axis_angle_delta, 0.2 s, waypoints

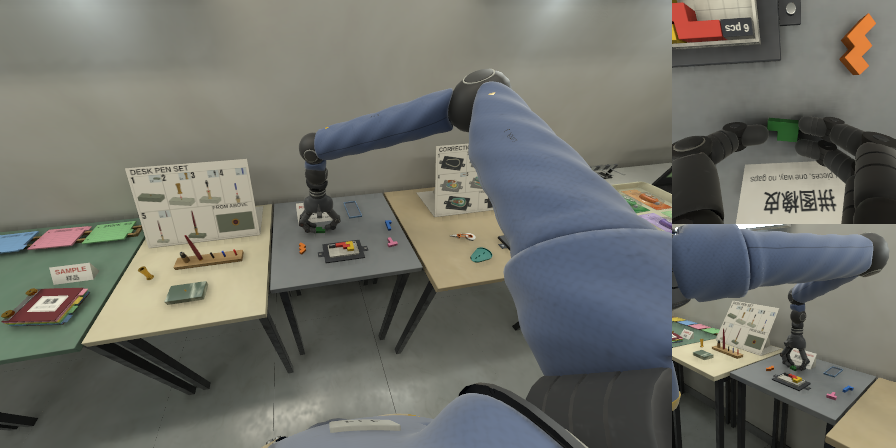R 804 -103 789, 0 0 -100, 17 99 0, 33, tips 0 -30 159, 15 26 160, -15 25 160. Camera 138 -23 1445, 71 -16 -68, -22 -98 0

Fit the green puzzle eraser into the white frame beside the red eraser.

position: 0.0 0.0 -0.1; gripper: 2.9; thumb: 0.0 0.2 -0.2; index: 0.0 -0.1 0.0; middle: 0.0 -0.2 -0.2
